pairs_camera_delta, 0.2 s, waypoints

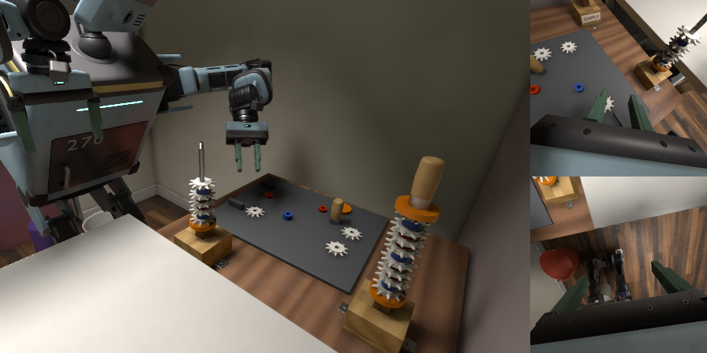R -387 -75 561, -7 90 43, -56 32 -76, 110. L -42 -25 752, 8 94 -32, -98 1 -20, 36. Base. Camera 1208, 7 -90 -43

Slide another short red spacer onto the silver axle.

R: position x=+0 y=+0 z=+0 | L: position x=+28 y=+5 z=+49 rotation rx=+0.5 ry=-3.8 rz=-1.9 | base forward=+0 left=+0 turn_left=+0.0
